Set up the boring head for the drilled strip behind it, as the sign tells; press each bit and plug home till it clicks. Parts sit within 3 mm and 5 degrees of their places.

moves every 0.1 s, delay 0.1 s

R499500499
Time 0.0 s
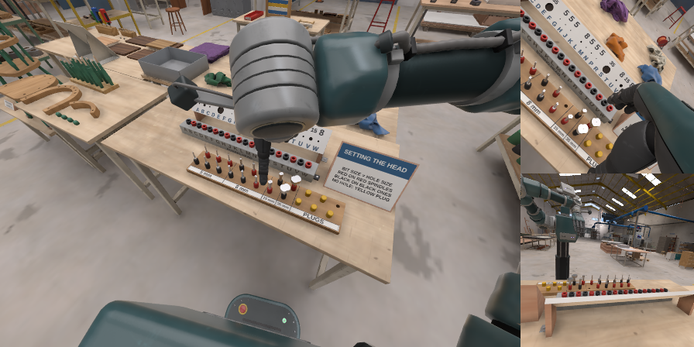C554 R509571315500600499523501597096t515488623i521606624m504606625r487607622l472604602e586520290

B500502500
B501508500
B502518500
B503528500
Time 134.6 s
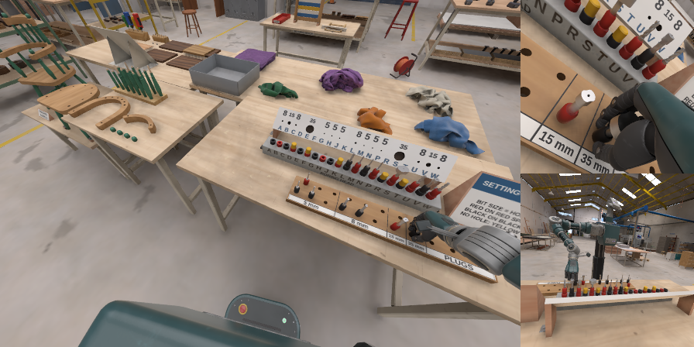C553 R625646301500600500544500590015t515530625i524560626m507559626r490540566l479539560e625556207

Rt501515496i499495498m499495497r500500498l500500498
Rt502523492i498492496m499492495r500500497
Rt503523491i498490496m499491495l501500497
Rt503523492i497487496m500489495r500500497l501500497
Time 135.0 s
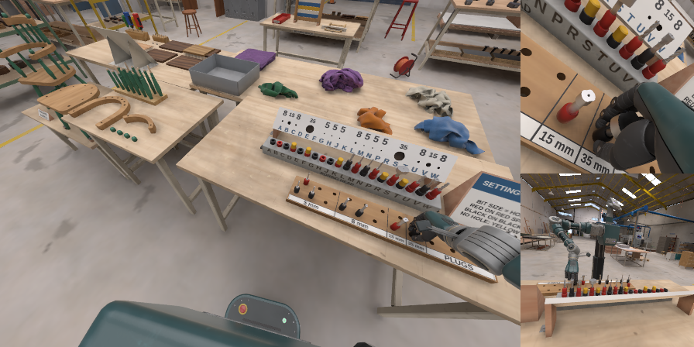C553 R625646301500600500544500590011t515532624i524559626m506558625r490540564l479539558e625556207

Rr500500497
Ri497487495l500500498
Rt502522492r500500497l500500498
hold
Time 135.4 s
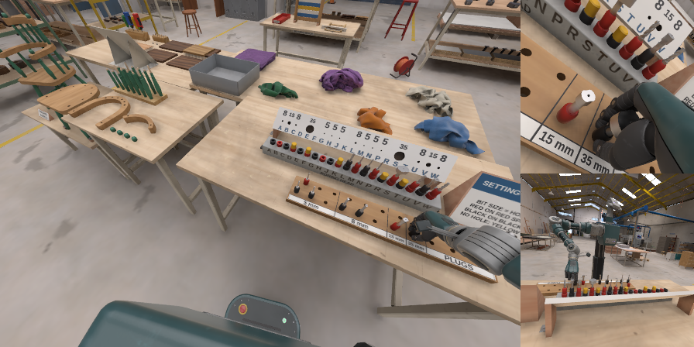C553 R625646301500600500544500590011t515532624i524559626m507558625r491540561l479539555e625556207

R499496499r500501497l500501498
R499493499
R498488500
R498484500r499501498l500501499
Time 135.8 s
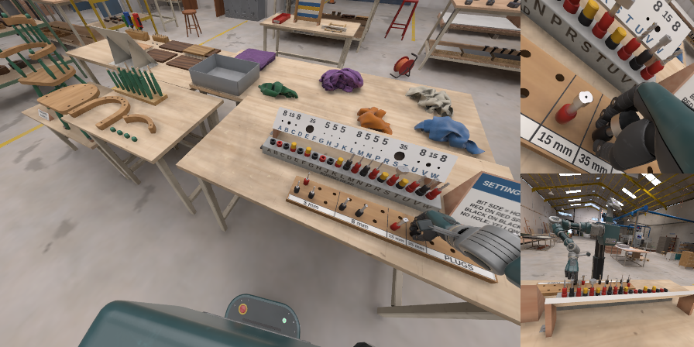C553 R625644301500600500544500590011t515532624i524559626m507558625r491541558l479540553e625556206

R497476500
R495469502
R490463509r500502499l500501499
R482460517
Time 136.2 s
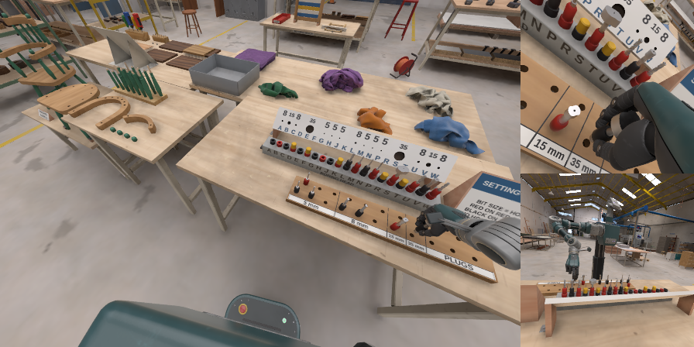C553 R624634302500600500544500590011t515532624i524559626m507558625r490542556l478541552e624555203

R473463527
R466470535500501501500
R461480540e508504546
R459487542
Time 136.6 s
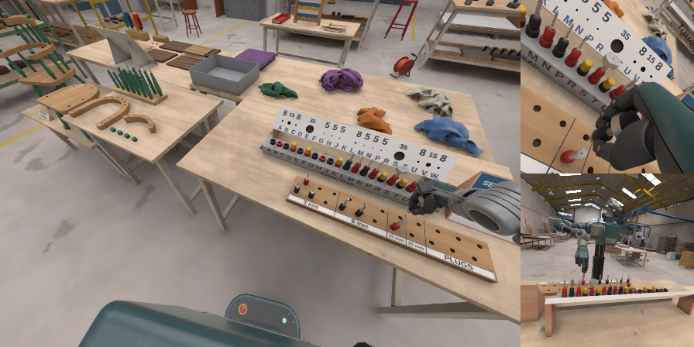C553 R613621314500600500544500590011t515532624i524559626m507558625r490543556l478542551e626556211

R459492543e502500557
R459494542e498500558
R459494542
R458495542
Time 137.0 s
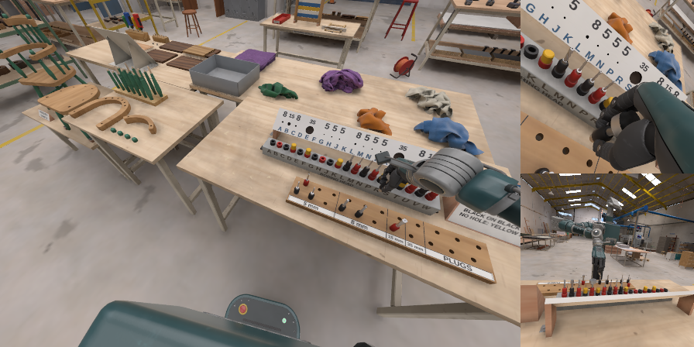C553 R598619331500600500544500590011t515532624i524559626m507558625r490543556l478542551e627557233

R458494543501501500500
R459495542
R459495541e478500552
R458495542e473500552
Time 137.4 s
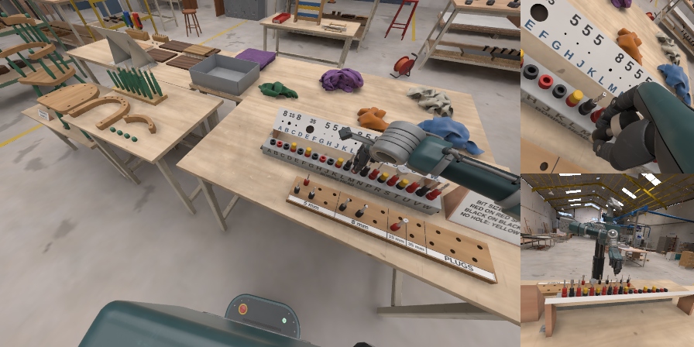C554 R582617349500600500545500589011t515532624i524559626m507558625r490543556l478542551e621558257

R458494542e469499551
R458495542e466500548
R459497541500501500500e463501545
R459499542e459503543
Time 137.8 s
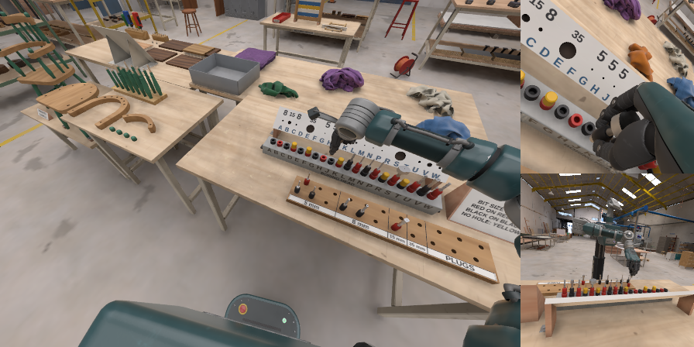C554 R565615366500600500545500589011t515532624i524559626m507558625r490543556l478542551e610557278

R460506541e457506539
R463514538e457511533
R471522528e464515524
R481527518e474517515
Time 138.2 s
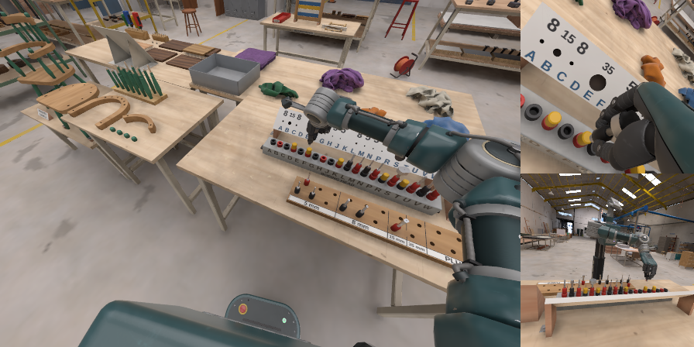C554 R551620383500600499546500589011t515532624i524559626m507558625r490543556l478542551e593560294

R491525508501501500500e485513508
R497517503
R499507500
hold
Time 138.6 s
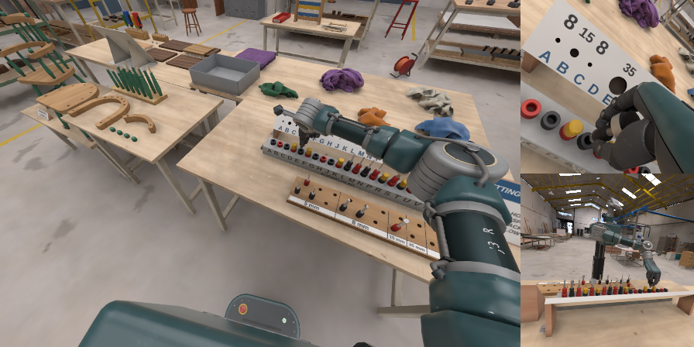C554 R547628387500600500547500588011t515532624i524559626m507558625r490543556l478542551e586565298

hold
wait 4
Rt501522492
hold
hold
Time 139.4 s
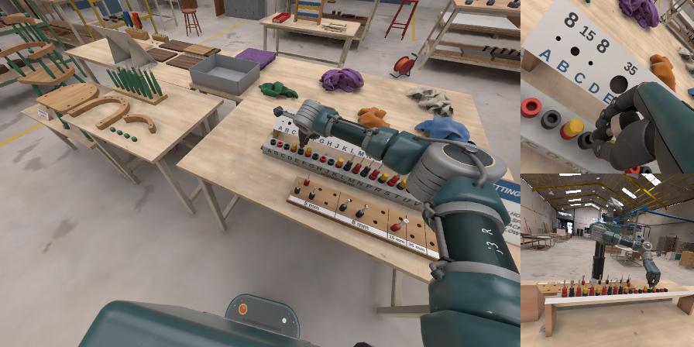C554 R547629387500600500547500588011t515532624i524559626m507558625r490543556l478542551e586565298

R499500499500500499500t502526490i497485494m499488494
R498501498501500496500t502527489
R497503498501500496500i497484494
R497503499
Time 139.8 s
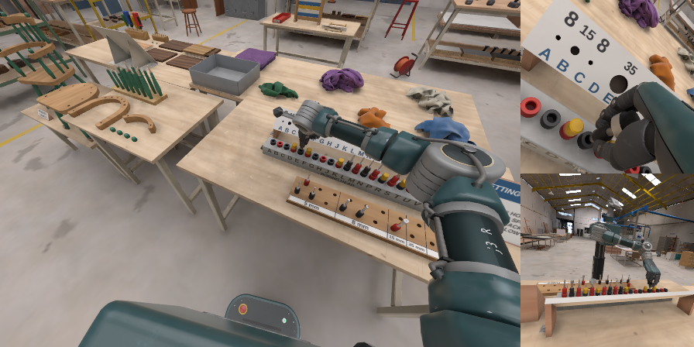C554 R547629387502600500547499588011t515533624i524559626m506558625r490543556l478542551e585565298

R498504499500500499500m499487494
R499504499
R499505499
R499505500
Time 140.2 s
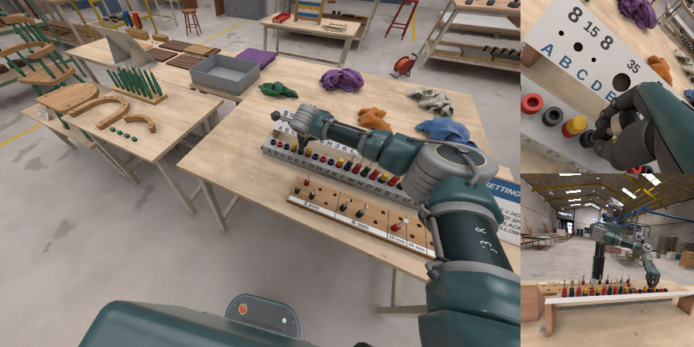C554 R547631386505600501547497588010t515533624i524559626m506558626r490543556l478542551e584566299

R499505499
R499506499
R499507499
R499508499
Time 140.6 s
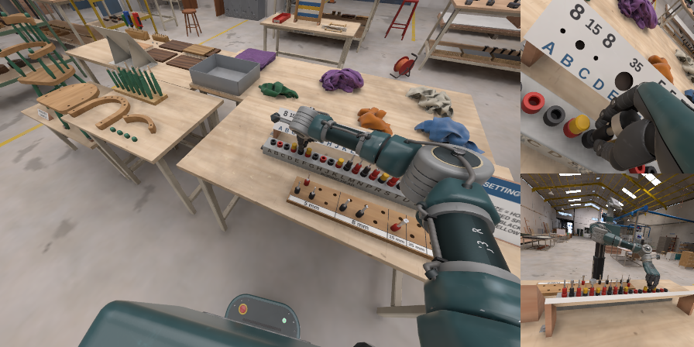C554 R547633387504600501547497588010t515533624i524559626m506558626r490543556l478542551e584567299

R499508498
R499510498
R499512498
R499513498
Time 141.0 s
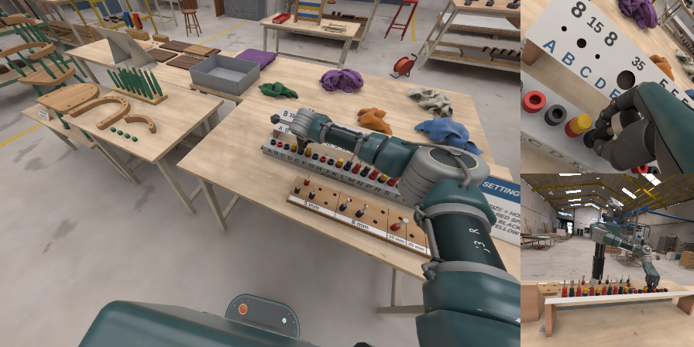C553 R547634388505600502547496588010t515533624i524559626m506558625r490543556l478542551e583569300

hold
R499509498
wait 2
R499504499t501515495i498491497m500493497
R499500499t500501500i500499500m500499500
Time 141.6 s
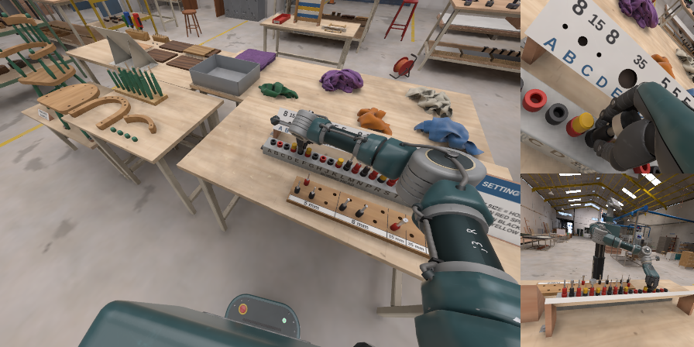C553 R547635388505600502547496588010t515533624i524558626m506557625r490543556l478542551e583569300

R499499499t500499500i500501500m500501500
R499498498t500499500i500502500m500502500
Rt500499500i500502500m500503500
R499497498t500499500i500503500m500503500
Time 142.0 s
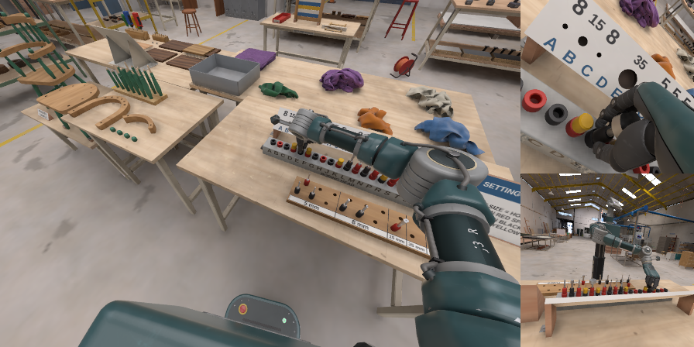C554 R547635387505600501547497588014t514530625i524560626m506559625r490543556l478542551e583569299

R499496499t500493500i500509500m500509500r500499502l500499501
R499495499t501489500i499514499m500514500r500498506l500499503
R499495499t501487500i499514500m500515500r500498504l500499504
R499494499t501492500r500497504l501497504
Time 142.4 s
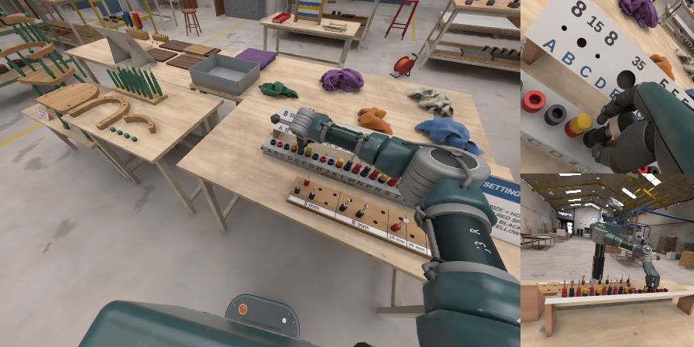C554 R547634387505600501547497588029t514524625i524569626m506568625r490542558l478541552e584568299

R499493499t500496500i500504500r500498504l501499505
R499490499l501499504
R499486499e501490501
R499481499r500500502l500500502
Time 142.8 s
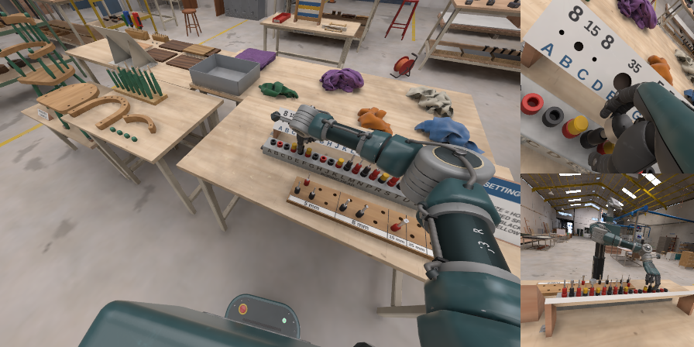C554 R547631387504600501547497588047t515516625i524578626m506578625r490539564l479539558e584567299

R499472497l500500501
R499466492500499501500r500501501
R500467478r500501501
R503476464
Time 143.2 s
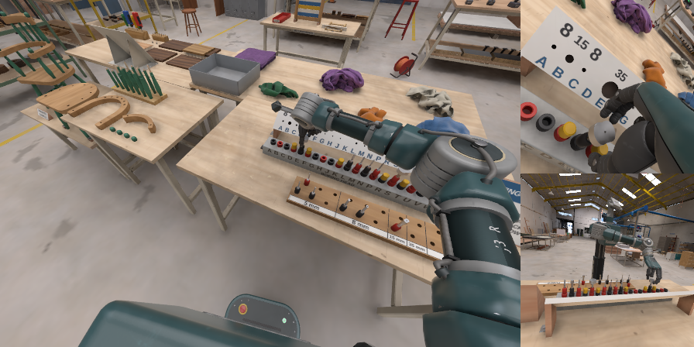C554 R547621386504600501546497589047t515516625i524578626m506578625r490540565l479539560e587561298

R504491453500499501500e529494480
R504505450e530498477
R504515448
R503518448
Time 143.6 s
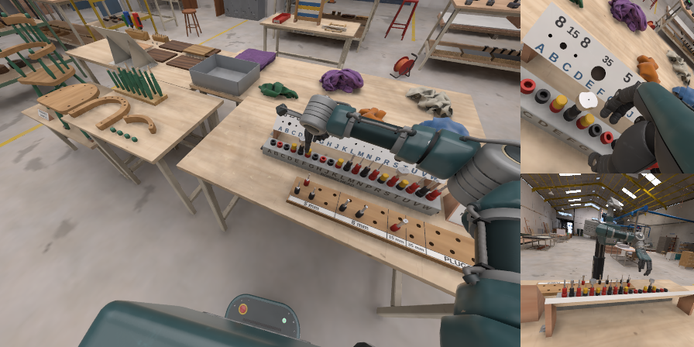C554 R549616369503600502545497589047t515516625i524578626m506578625r490540566l479539560e598558290

R503517448499499501500
R503517449
R503515455e518507478
R502513464499500501500e513502483
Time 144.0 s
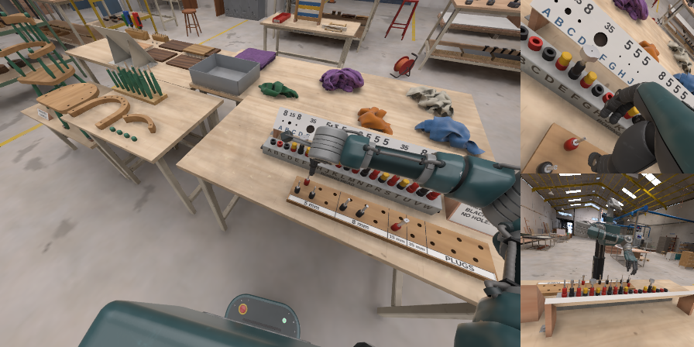C554 R550622348501600501544498590047t515516625i524578626m506578625r490540566l479539560e608562280

R501510476499499501500e509503487
R500508485e506505491
R500504492e503503495
hold
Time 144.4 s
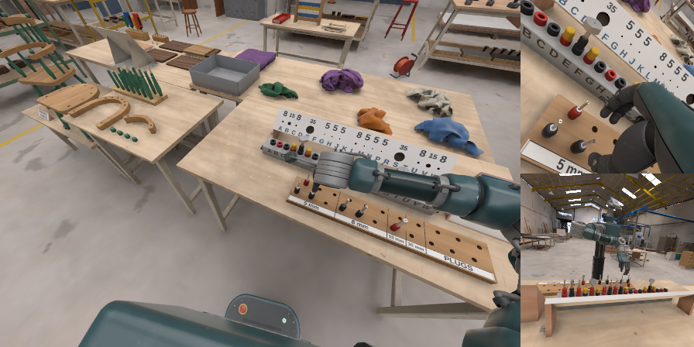C553 R551627337500600501544499590047t515516625i524578626m506578625r490540566l479539560e612564275

hold
hold
R498512500t500505500i500495500m500495500
R497524500
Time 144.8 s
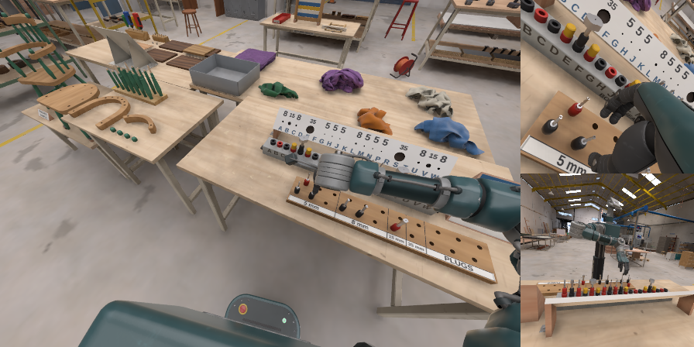C553 R551628337500600500544500590047t515516625i524578626m506578625r490540566l479539560e612564274

R497533500t500505500i500495500m500495500
R498532500t500505500i500494500m500495500
R499529499t500505500i500495500m500495500e497511501
R499522499t500505500i500494500m500495500e497508501
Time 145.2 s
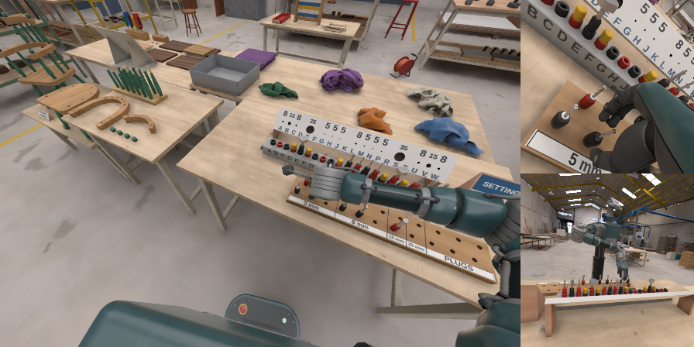C554 R550641337500600500544500590033t515522625i524570626m506571625r490540566l479539560e610570275

R499513500t500505500i500494500m500495500
R499508499t500505500i500494500m500495500
Rt500505500i500494500m500495500
Rt500505500i500494500m500495500
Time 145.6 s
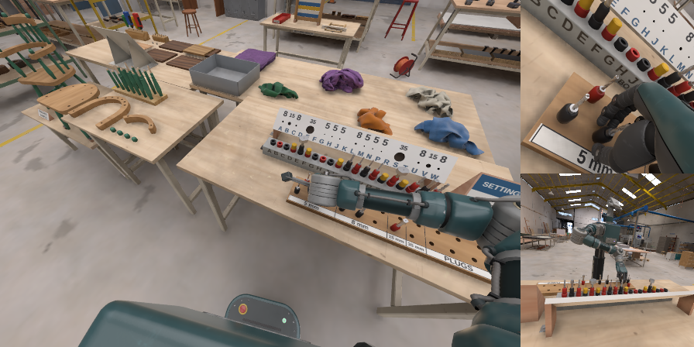C554 R550647337500600500544500590020t515528625i524563626m506564626r490540566l479539560e609573275

R499499500t500506500i500494500m500495500
Rt500501500i500499500m500495500
Rm500494499
Rt501508498i499495499m500498499
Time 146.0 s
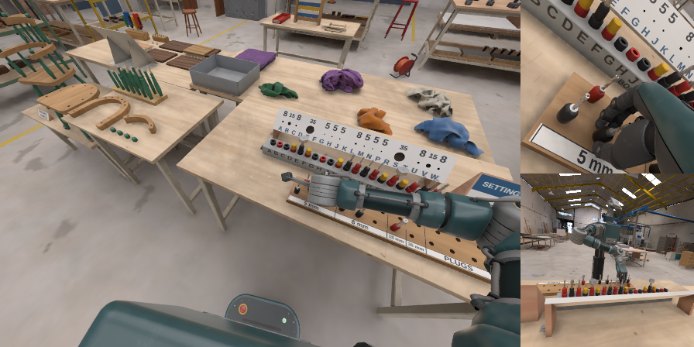C553 R551646337500600500544500590015t515530625i524560626m506559626r490540566l479539560e609573275

Rt501517495i498491497m500496497r500500497l500500498
Rt501520494i498490497m500495497l501500497
Rm500493497r500500497
Rm500492497r500500497l501501497
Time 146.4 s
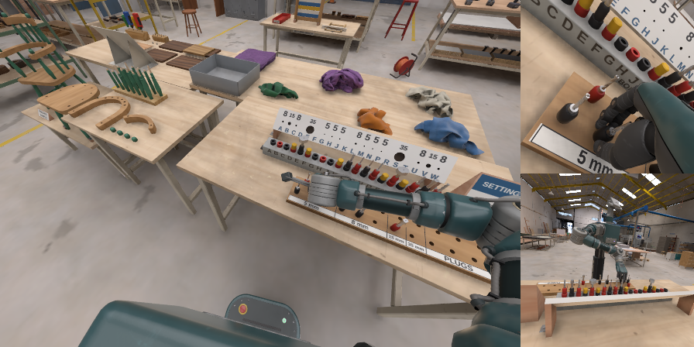C554 R551647337500600500544500590012t514532625i524559626m506559625r490540564l479539557e609573275

Ri498490496r500500497
Rt503518494m500492496r500500497l500500498
Rt503519494r500500497l500500498
R499497499m499491496l500500498
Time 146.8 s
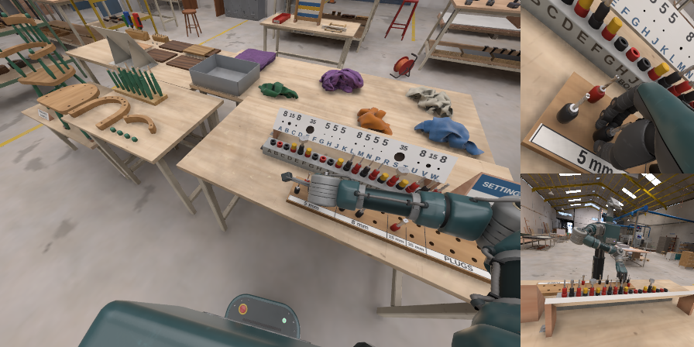C554 R551647337500600500544500590012t514532625i524558626m506559625r490540560l479540555e609573275

R499493499t503520493r500501497l500501498
R499488499i498489496l500501498
R499484500
R499479501t503520493r499501499l500501499
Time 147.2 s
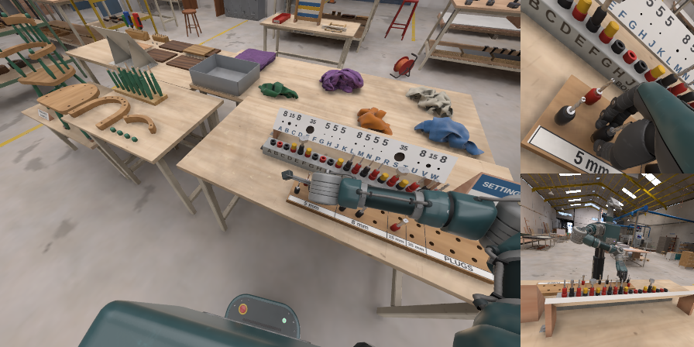C554 R551643337500600500544500590011t515533625i524558626m505559625r491541557l479541552e610572275

R499475504t503522492i497488496m500490495l500501499
R501470512r499501499e501484503
R504468521r500502499e499480506
R507471533500501500500i498487495
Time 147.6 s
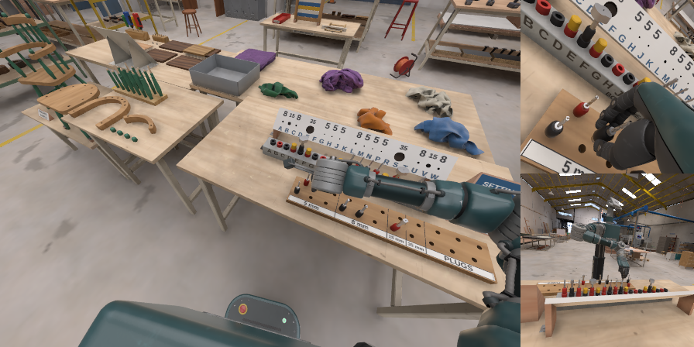C553 R551633340500600500544500590011t515533625i524558626m505559625r490542556l478542551e611568275

R508479541
R509487546500501500500
R510492547e486496516
R511496547500501500500e484495518
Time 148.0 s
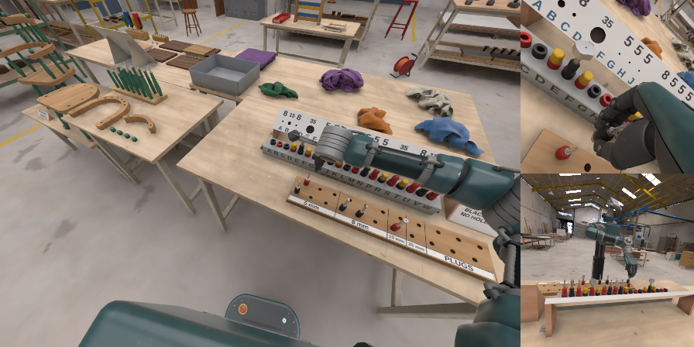C554 R555626355500600500545500589010t515533625i525558626m505559625r490543556l478542551e608563280

R510498546
R508503540
R506505532501501500500
R504508520
